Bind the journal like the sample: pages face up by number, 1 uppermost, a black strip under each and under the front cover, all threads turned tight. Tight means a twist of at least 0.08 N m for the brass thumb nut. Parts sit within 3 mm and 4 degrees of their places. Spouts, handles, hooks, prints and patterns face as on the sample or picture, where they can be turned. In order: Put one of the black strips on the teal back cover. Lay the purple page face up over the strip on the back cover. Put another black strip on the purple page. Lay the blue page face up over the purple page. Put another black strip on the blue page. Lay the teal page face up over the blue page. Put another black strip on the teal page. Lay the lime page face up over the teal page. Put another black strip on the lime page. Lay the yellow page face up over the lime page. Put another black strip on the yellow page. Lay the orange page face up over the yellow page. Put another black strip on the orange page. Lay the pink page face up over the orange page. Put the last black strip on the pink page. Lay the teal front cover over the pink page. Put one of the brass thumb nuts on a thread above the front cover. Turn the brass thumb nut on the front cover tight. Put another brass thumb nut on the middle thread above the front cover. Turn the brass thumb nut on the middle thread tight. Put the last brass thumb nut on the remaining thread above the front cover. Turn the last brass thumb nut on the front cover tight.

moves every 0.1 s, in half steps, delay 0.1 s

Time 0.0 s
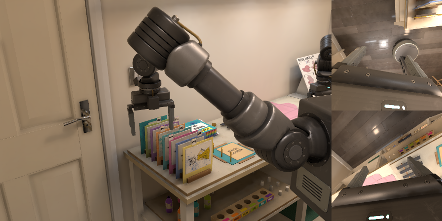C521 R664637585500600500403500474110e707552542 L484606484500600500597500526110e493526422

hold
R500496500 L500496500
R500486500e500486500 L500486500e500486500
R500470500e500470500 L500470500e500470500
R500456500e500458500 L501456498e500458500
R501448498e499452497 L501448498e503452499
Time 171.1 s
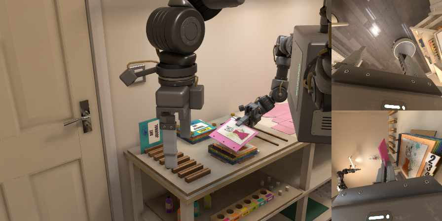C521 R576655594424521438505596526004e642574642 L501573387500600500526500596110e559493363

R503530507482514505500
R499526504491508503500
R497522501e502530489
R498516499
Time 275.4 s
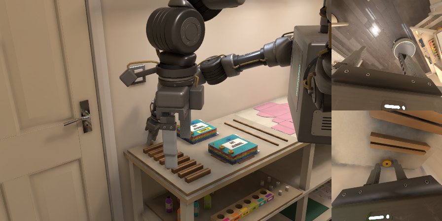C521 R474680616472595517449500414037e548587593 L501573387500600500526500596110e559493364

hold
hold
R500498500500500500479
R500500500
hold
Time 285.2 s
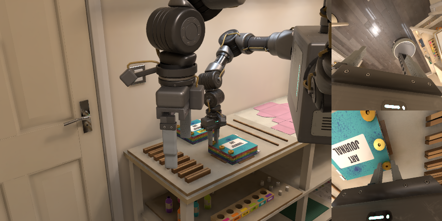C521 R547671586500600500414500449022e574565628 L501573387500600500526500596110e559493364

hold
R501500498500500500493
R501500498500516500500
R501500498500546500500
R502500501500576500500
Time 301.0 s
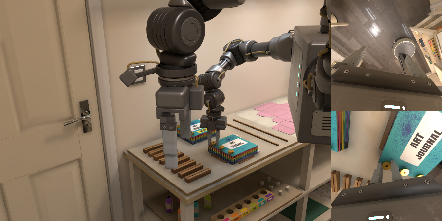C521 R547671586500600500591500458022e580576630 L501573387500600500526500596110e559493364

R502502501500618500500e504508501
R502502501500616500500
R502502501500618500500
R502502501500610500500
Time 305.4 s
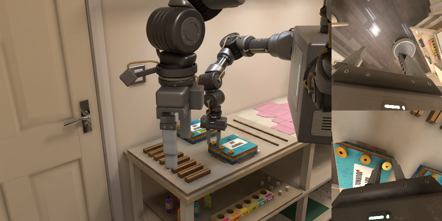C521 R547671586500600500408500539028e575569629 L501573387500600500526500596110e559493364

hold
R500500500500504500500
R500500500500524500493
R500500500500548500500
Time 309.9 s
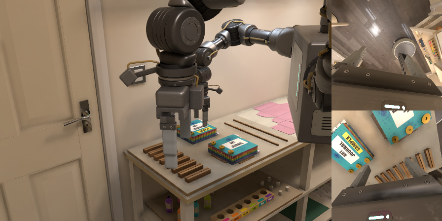C521 R533646594500600500526500403104e576553629 L501573387500600500526500596110e559492364

R499498502500500500500
hold
hold
hold
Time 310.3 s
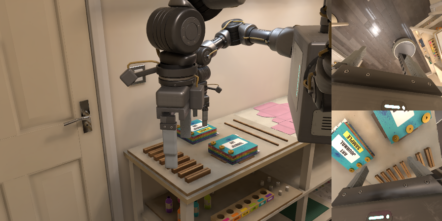C521 R533645594500600500526500403110e576553629 L501573387500600500526500596110e559492364

hold
hold
hold
hold
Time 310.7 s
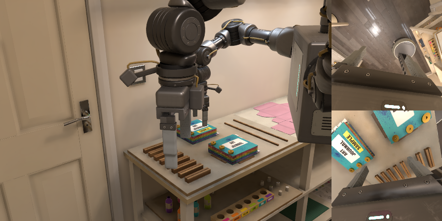C521 R533645594500600500526500403110e576553629 L501573387500600500526500596110e559492364

hold
hold
hold
hold
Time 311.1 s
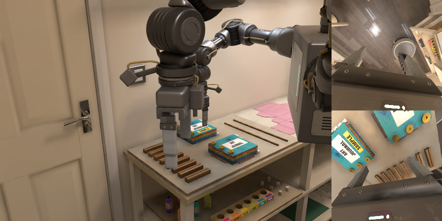C521 R533645594500600500526500403110e576553629 L501573387500600500526500596110e559492364

done
